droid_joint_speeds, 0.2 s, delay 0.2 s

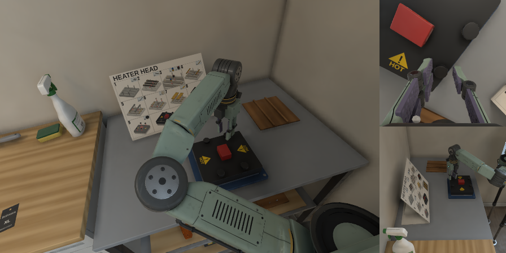R joints -64 112 75 108 65 96 9, 663 37 949, 0 0 -100, 84 54 0, 34. Torso joints 579. Base. Camera 211 235 1459, 71 -10 -69, -25 -96 -11

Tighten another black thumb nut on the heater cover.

[-0.21, 0.01, 0.04, -0.04, 0.01, -0.02, -1.90, 0.72, 0.004, 0.000, 0.000, 0.00]
